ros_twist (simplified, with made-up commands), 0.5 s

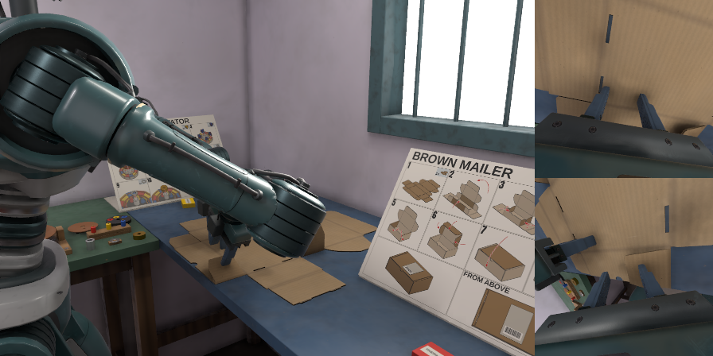R 349 67 46, -7 52 -85, 10 -85 -52, 50. L 392 194 15, 1 0 -100, 12 -99 0, 50. Base. Camera 29 -802 451, 44 86 -25, 89 -46 -2

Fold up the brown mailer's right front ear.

right_twist: {linear: {x: 0.004, y: -0.001, z: 0.059}, angular: {x: -0.08, y: -0.01, z: 0.00}}
right_gripper: {position: 0.051}
left_twist: {linear: {x: 0.000, y: 0.000, z: 0.000}, angular: {x: 0.00, y: 0.00, z: 0.00}}
left_gripper: {position: 0.051}
cmd_vel: {linear: {x: 0.000, y: 0.000}, angular: {z: 0.000}}
